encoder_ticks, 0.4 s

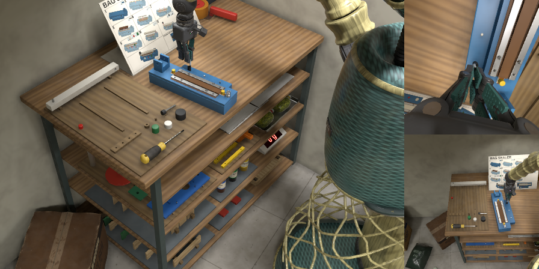R joints 148 19 -19 110 -8 -34 20, 637 -501 93, 0 1 -100, 64 77 1, 5. Torso joints 581. Base. Camera 601 1131 1276, -1 -71 -70, -100 1 0
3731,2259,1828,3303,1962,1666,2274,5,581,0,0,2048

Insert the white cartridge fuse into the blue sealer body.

3726,2259,1829,3303,1962,1670,2274,2,581,0,0,2048
